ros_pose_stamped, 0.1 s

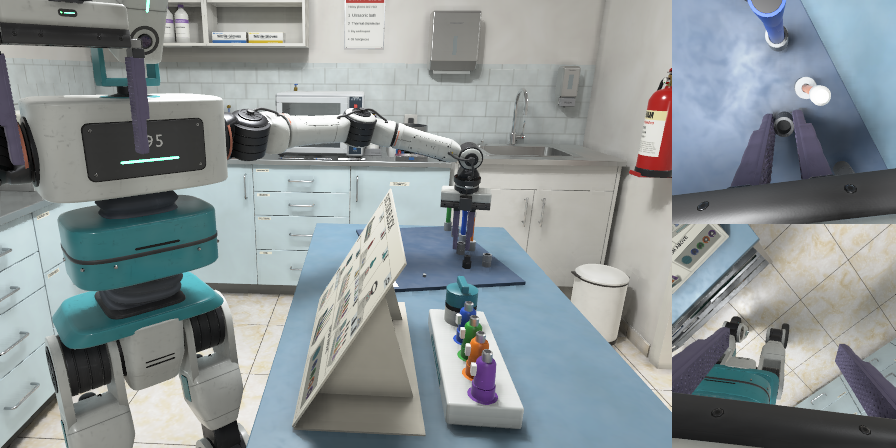R 345 -140 405, 0 0 -100, 0 -100 0, 128. L 218 808 37, -8 11 -99, 79 62 0, 22. Base. Camera 1002 -264 495, -75 59 -30, 62 79 1
right_pose: {position: {x: 0.3447, y: -0.1404, z: 0.4048}, orientation: {x: -1.000, y: 0.000, z: 0.000, w: 0.000}}
right_gripper: {position: 0.1280}
left_pose: {position: {x: 0.2183, y: 0.8080, z: 0.0375}, orientation: {x: -0.437, y: -0.897, z: -0.030, w: 0.060}}
left_gripper: {position: 0.0220}
base: {forward: 0.0000, left: 0.0000, turn_left: 0.000}

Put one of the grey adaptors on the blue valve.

left_pose: {position: {x: 0.2183, y: 0.8080, z: 0.0415}, orientation: {x: -0.437, y: -0.897, z: -0.030, w: 0.060}}
left_gripper: {position: 0.0008}
base: {forward: -0.0001, left: 0.0000, turn_left: 0.000}
